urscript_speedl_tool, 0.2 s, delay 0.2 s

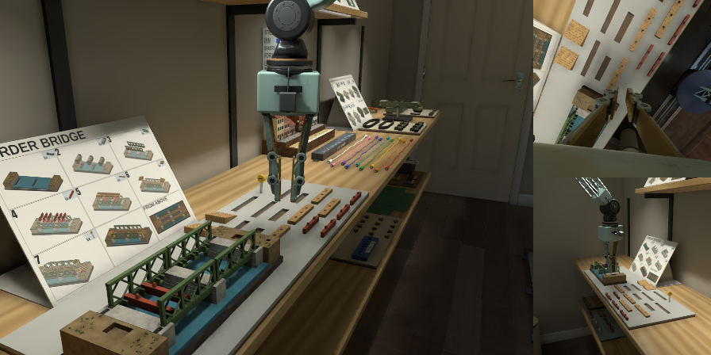R 40 287 871, -2 100 -1, 100 2 -7, 20. Camera 430, 0 29 96, 100 0 0

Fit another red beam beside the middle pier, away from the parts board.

speedl(in_tool([0.183, 0.063, 0.121, 0.02, -0.01, 0.67]), a=5)
rq_move(226)
